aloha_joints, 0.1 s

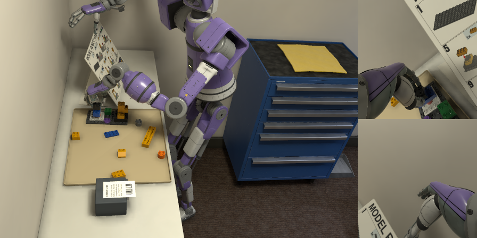R joints 1 113 18 132 47 -46 79, 476 -274 1206, 39 0 -92, 92 0 39, 96, tips 15 -12 123, 21 106 124, 4 106 125, -13 107 122. L joints 52 12 -47 97 21 -80 25, 502 -32 947, 0 0 -100, -90 44 0, 27, tips 15 -25 124, 23 -67 125, 6 -67 125, -10 -43 56. Torso joints 508. Base. Camera 905 1318 1990, -42 -66 -62, -88 46 11
[0.914, 0.206, -0.816, 1.698, 0.371, -1.394, 0.440, 0.28, 0.015, -0.025, 0.124, 0.023, -0.067, 0.125, 0.006, -0.067, 0.125, -0.010, -0.043, 0.056, 0.011, 1.972, 0.306, 2.310, 0.828, -0.802, 1.383, 1.00, 0.015, -0.012, 0.123, 0.021, 0.106, 0.124, 0.004, 0.106, 0.125, -0.013, 0.107, 0.122, 0.508, 0.000, 0.000, 0.000]

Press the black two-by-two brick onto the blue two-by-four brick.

[0.903, 0.204, -0.820, 1.687, 0.357, -1.380, 0.446, 0.12, 0.016, -0.039, 0.120, 0.023, -0.061, 0.123, 0.006, -0.059, 0.122, -0.010, -0.043, 0.056, 0.011, 1.972, 0.306, 2.310, 0.828, -0.803, 1.383, 1.00, 0.015, -0.012, 0.123, 0.021, 0.106, 0.124, 0.004, 0.106, 0.125, -0.013, 0.107, 0.122, 0.508, 0.000, 0.000, 0.000]
